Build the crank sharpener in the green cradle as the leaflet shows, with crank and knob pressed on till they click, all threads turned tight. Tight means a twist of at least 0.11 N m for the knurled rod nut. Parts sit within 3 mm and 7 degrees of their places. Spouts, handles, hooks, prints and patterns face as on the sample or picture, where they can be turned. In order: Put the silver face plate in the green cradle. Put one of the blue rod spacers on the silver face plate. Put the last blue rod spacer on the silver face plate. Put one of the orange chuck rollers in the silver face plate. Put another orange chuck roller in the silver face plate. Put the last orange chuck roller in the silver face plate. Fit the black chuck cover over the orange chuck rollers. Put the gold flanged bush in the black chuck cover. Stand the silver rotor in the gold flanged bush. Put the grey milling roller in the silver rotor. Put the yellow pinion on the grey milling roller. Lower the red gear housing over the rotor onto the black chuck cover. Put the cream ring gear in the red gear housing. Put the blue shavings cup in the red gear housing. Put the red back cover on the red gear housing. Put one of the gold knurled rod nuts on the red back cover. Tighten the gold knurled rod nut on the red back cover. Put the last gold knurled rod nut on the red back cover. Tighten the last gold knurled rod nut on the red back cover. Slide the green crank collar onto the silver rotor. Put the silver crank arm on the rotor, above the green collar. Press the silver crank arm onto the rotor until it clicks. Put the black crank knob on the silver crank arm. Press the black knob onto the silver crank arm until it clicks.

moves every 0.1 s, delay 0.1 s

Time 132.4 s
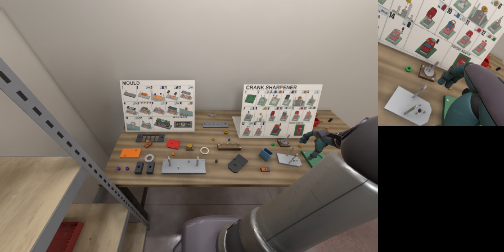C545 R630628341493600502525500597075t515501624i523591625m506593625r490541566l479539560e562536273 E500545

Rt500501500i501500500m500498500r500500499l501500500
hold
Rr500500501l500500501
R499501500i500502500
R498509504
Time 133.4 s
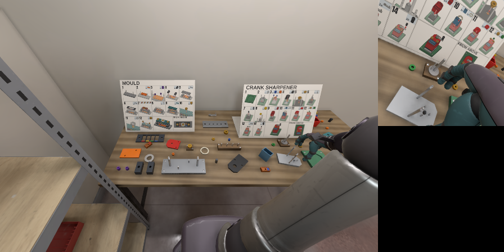C545 R629636343493600501524501597072t515503624i524591625m506590625r490540566l478539559e566538275 E500545

R499540499
R500538499
R500531499
R499524499
R499514499
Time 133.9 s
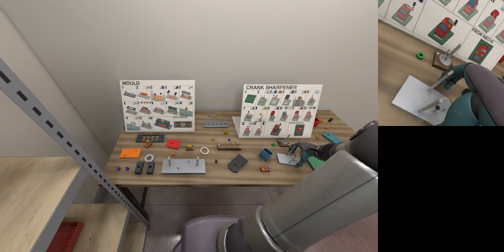C545 R629651343493600501524500597072t515503624i524591625m506590625r490540566l478539559e574542277 E500545

R499507500
hold
hold
hold
R500500499t500505500i500495500m500495500
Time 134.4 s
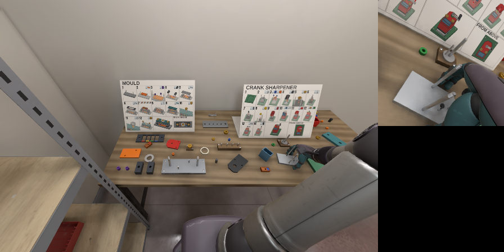C545 R629655343493600502524500597072t515503624i524591625m506590625r490540566l478539559e577543277 E500545

hold
Rt500505500i500495500
R500500498t500504500i500495500m500495501
Rt500504500i500495500m500495501
Rt500504500i500495500
R500500499t500504500i500495500m500495500
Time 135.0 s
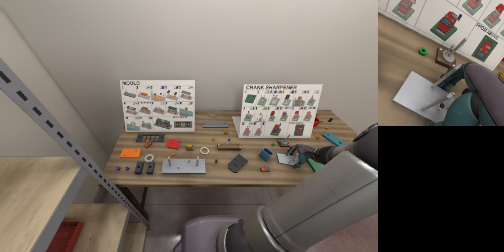C545 R629654343493600502524500597059t515510624i524582625m506585625r490540566l478539559e576543277 E500545

Rt500499500i499500500m500495500
Rm500495500
R500499499i500501500m500495500
R499491499t500502500i500499500m500499500
R499482499t501515499i500493500m500494499r500500499l501500499
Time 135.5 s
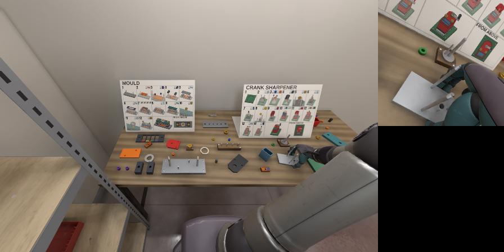C545 R629654343493600502524500597057t515509624i523582625m506581626r490540566l478539559e576543277 E500545

R499472500t501529495i499487498m500489497r500500497l501500497
R500466500t502536492i499483497m499483495
R500468499t502534492r500500497l501500497
R500473499t503535491i499481497m499481495r500500497l501500497
R499483499
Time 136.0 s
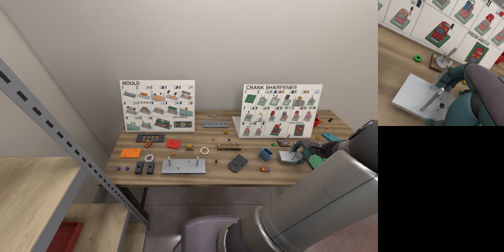C545 R629645343493600501524500597052t515513624i524580625m506580625r490540563l479539556e571540276 E500545

R499490499r500500497l500500498
hold
Rr499501497l500501498
hold
hold
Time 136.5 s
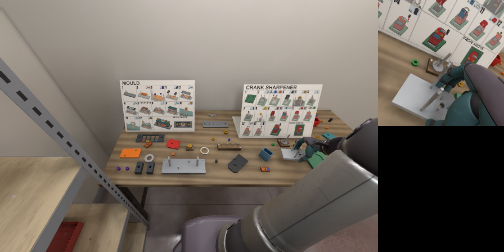C545 R629641343493600501524500597052t515513624i524580625m506580625r490540559l479539553e569539276 E500545

Rr500501498l500501499 B500497500
B502489500
B503477500
Rm500482495r500502499l500501499 B505465500
B506454500
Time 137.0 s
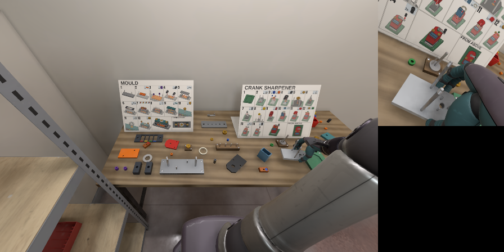C545 R629641343493600501524500597052t515513624i524580625m506580625r490542556l479541551e570539276 E500545

B508445500
R501500500 B509438500
B509434500
B509432500
B509432500
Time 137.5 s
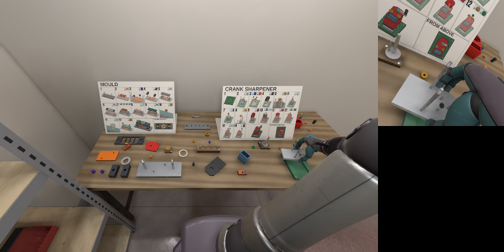C545 R629641343493600501524500597052t515513624i524579625m507580625r490543556l478542550e569539275 E500545

B509435500
B508440500
B507448500
B506457500
B505468500
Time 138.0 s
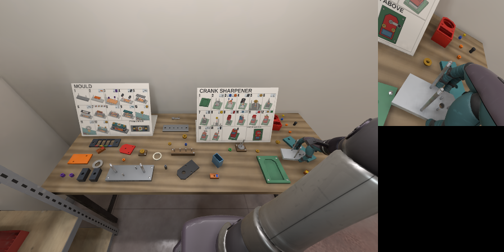C545 R629641343493600501524501597052t515513624i524579625m507580625r490543556l478542550e568539276 E500545

B503479500
hold
hold
hold
hold
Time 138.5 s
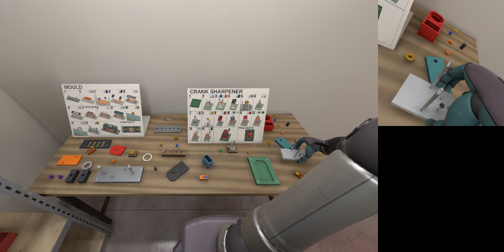C545 R628641343493600501524500597052t515513624i524579625m507580625r490543556l478542550e568539276 E500545

hold
hold
hold
hold
R498498499500496500500
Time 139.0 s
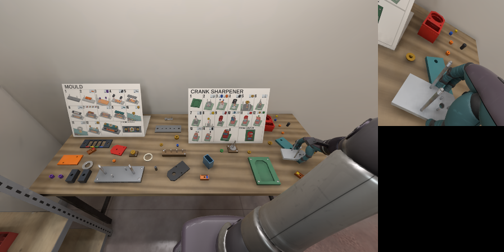C545 R629641343493600501524500597052t515513624i524579625m507580625r490543556l478542550e569539276 E500545

R497497499500491500500
R493497498500484500500
R489496497500479500500
R485496496500476500500
R481496494500475500500
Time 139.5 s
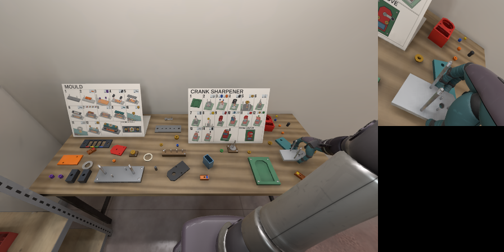C545 R627640342493600500508501600052t515513624i524579625m507580625r490543556l478542550e570540275 E500545

R478496494501474500500
R476496494501474500500
R475496493500474501500
R474497493500474501500
R474497493500474501500
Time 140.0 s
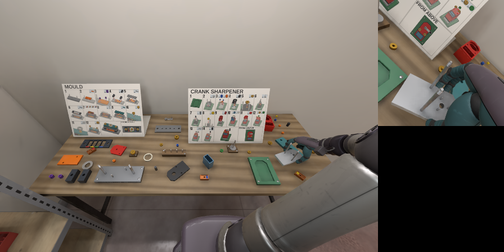C545 R618639340494600498473500596052t515513624i524579625m507580625r490543556l478542550e572540274 E500545

R473497493500474500500
R473497493500474500500
R473497494500474500500
R473498494500474500500
R473498494500474501500
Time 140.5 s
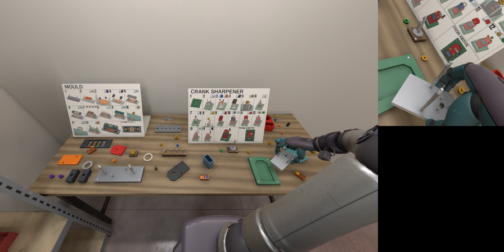C545 R608638338495600496442500581052t515513624i524579625m507580625r490543556l478542550e572540274 E500545

R473499494500474501500
R474499493500474501500
R475500494500473500500
R476501494500474500500
R476503494500474500500
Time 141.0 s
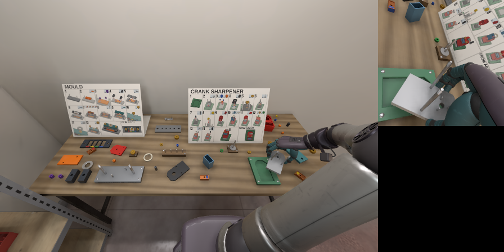C545 R598638336496600494417500555052t515513624i524579625m507580625r490543556l478542550e572540275 E500545

R477504494500474500500
R479507495500474500500
R481509495500474500500
R484513496500475500500
R487516497499477500500
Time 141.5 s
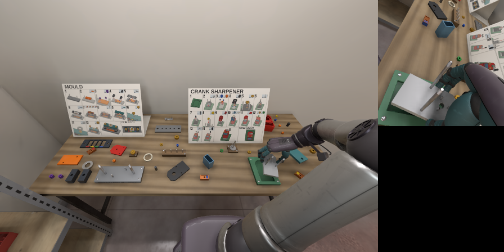C545 R590641334499600494403500523052t515513624i524579625m507580625r490543556l478542550e572541277 E500545

R492519498499481500500
R495519499499487500500
R498514499500492501500
Rt504536491i498481496
hold
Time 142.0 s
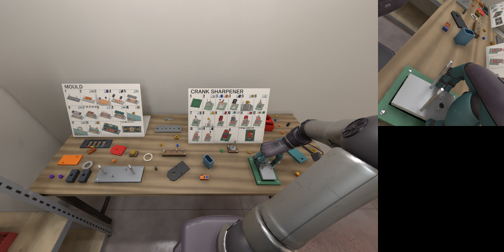C545 R587648333500600493400500502052t515513624i524579625m507580625r490543556l478542550e576544282 E500545

hold
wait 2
R499500498499502500500
R498502498499503500500
R498503498
R499504499
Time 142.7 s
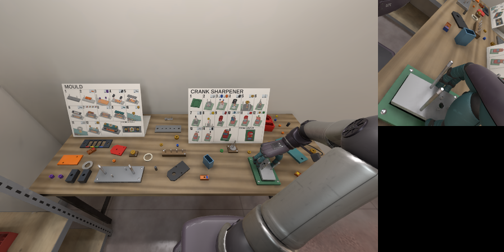C545 R587649333499600492400499503052t516513624i524579625m507580625r490543556l478542550e577545282 E500545

R500504499
R500504499
R500503499
hold
hold
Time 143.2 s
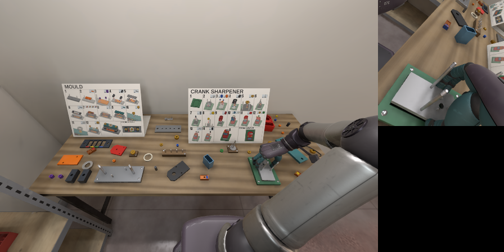C545 R587650333499600492400499504052t516513624i524579625m507579625r490543556l478542550e577545283 E500545

hold
Rt501528495i498486498m500487497
R499500499t500510499i499495499m500495499
Rt500499500i500501500m500501500
Rt500497500i501503500m500503500
Rt501496500i500505500m500505500
R500499499t500491500i500511500m500510500r500498504l500499504
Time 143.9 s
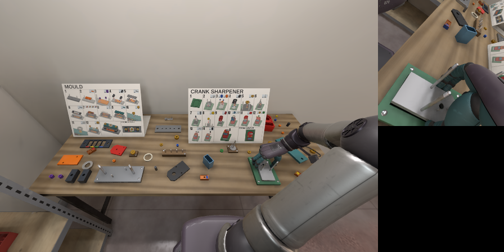C545 R587651333499600492400499504057t516510624i524581625m507582625r490543556l478542550e577545283 E500545

Rt500494500i500506500m500506500l500499503
Rt499497500r500498507l501498506
Rt499501500r500500504l500500503
Rr500500504l500500503
Rl500500502
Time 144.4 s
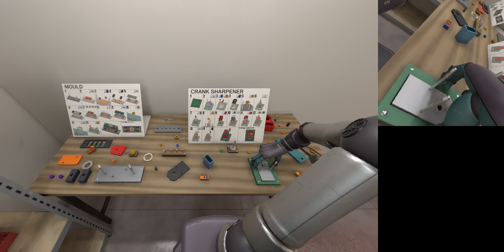C545 R587651333499600492400499504071t515504625i524589625m507589625r490541562l478540556e577545283 E500545

Rt500501500r500500502
Rr500500502
Rl500500501
Rr500499501
R499494499
R499489499l501499501
R499488499
hold
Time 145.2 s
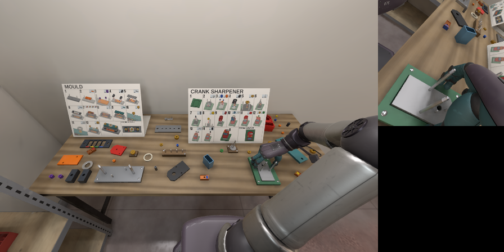C545 R587650333499600492400499504069t515505625i524589625m507589625r490540566l478540559e577545282 E500545

hold
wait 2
Ri500501501m500499500
Rt500496500i498505501m499487496
Rt500490500i495511500m498466481
Rt500486499i493513498m499460463
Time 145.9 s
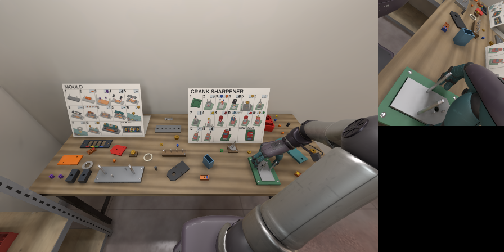C545 R587648333499600492400499504069t515504625i523591626m506585624r490540566l479539560e576544282 E500545

Rt500487498i494511497m501470460
Ri496506498m501488473
Rm501497488
Rm500499494
Rm500500495
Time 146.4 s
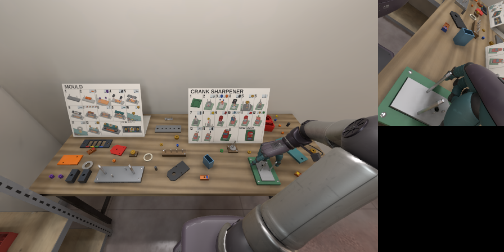C545 R587648333499600492400499504072t515488623i515606623m506543579r490540566l479539560e576544282 E500545

hold
hold
hold
R501492500500504500500t500514502i500485502
R502485502499508500500t500518502i500481502
R505479507499515500500i500484501
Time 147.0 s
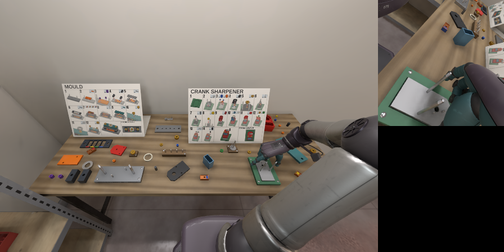C545 R587647333499600492400499504067t515491623i515602624m506543574r490540566l479539560e576544282 E500545

R508478513499520500500t500511500i500488500
R512479520499523500500t500511500i500488500
R516482525499525500500t500513500i500488500
R519485529499525500500t500511500i500488500
R521488532499526500500t500509500i500488500
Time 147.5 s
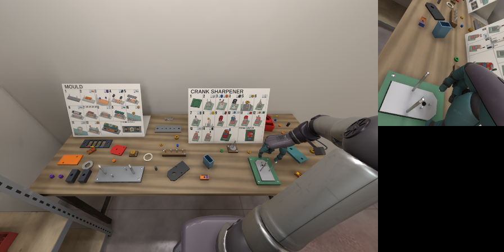C545 R590640339497600491404500529032t515513625i515577625m506543574r490540566l479539560e574543280 E500545

R523490535499526500500t500509500i500495500
R523492537500526500500t500505500i500498500
R524493538500526500500t501508498i501491498m500500499r500500499l500500499
R525495539500526500500t500504500i500497500m500500501r499500500l500501500
R527496539500526500500t501511497i501490497m500500499r500500499l500500499
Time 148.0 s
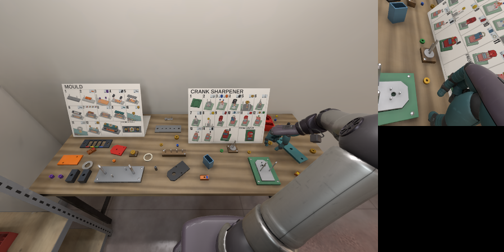C545 R599636352493599491420500560014t515526624i516567625m506543574r490540566l479539559e576545283 E500545

R527497541500526501500t499500501i499503501m500500501r500500501l500500501
R527498541500526501500i499503501
R527498541500526501500
R528499541500526500500t500498500
R528500542500526500500
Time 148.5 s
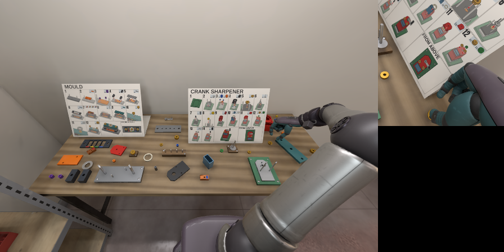C545 R610635368489599493446500584011t515529625i515565625m506543574r490540566l479539560e580550289 E500545

R529501542500526500500
R528502542500526500500
R528503541500526500500
R528504540500526500500
R528504540501526501500
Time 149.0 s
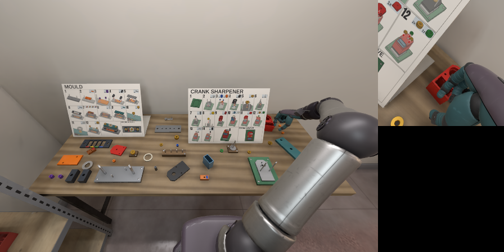C545 R621636385487599496478501598012t515528624i515565626m506543574r490540566l479539560e582556298 E500545

R528505539501526501500
R526506538501526501500
R525508537500526500500
R525509536500526500500
R524511534500526500500
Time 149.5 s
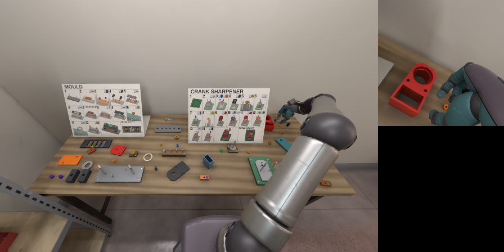C545 R632638400484599502514500599012t515528624i515565626m506543574r490540566l479539560e583565308 E500545

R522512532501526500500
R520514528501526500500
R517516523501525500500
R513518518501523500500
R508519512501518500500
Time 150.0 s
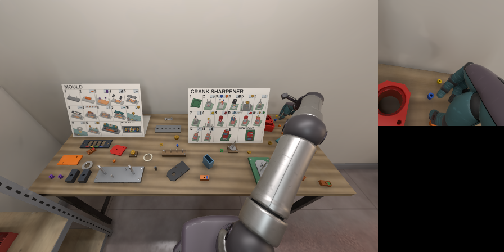C545 R641643413485599507547501588012t515528624i515565626m506543574r490540566l479539560e581576319 E500545

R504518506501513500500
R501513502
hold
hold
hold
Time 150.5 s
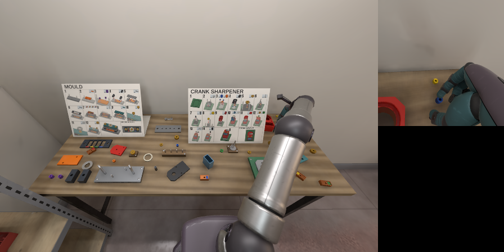C545 R644650416486598510561500579012t515528624i515565626m506543574r490540566l479539560e578580323 E500545

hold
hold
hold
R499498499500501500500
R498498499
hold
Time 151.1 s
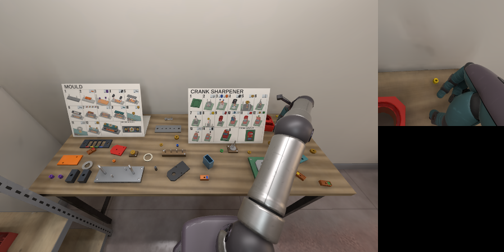C545 R644650416486599510562500579012t515528624i515565626m506543574r490540566l479539560e578580323 E500545

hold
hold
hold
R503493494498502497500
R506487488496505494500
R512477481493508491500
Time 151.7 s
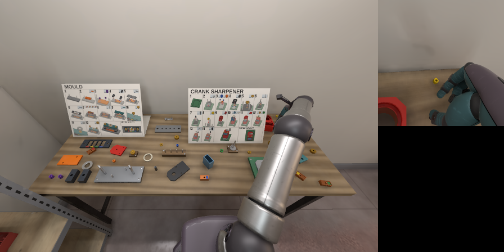C545 R644650416487599510562500578012t515528624i515565626m506543574r490540566l479539560e578579323 E500545

R516473476491510490500
R515482479492509491500
R511494485494507493500
R505502492
hold
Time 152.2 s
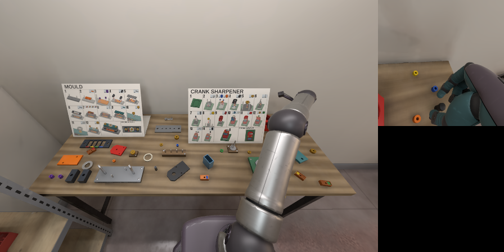C545 R649643409498600501571500571012t515528624i515565626m506543574r490540566l479539560e571575324 E500545

hold
R499500499
hold
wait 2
R499491499
R499482499
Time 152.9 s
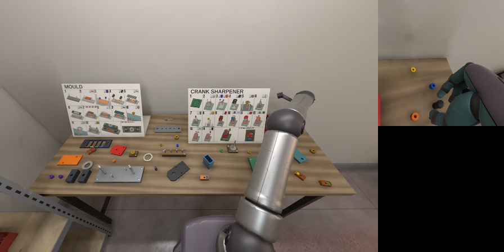C545 R650644408500600500572500570012t515528624i515565626m506543574r490540566l479539560e571575324 E500545

R499476499
R500477499
R500485499
R500491499
hold
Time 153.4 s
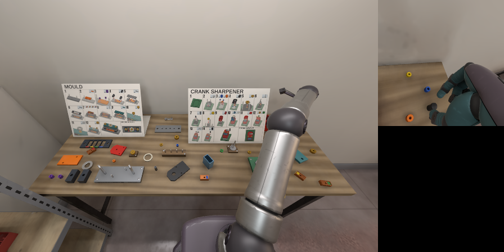C545 R650637408500600500572500570012t515528624i515565626m506543574r490540566l479539560e570573323 E500545

hold
hold
hold
B500491500
B499475500
B499458500
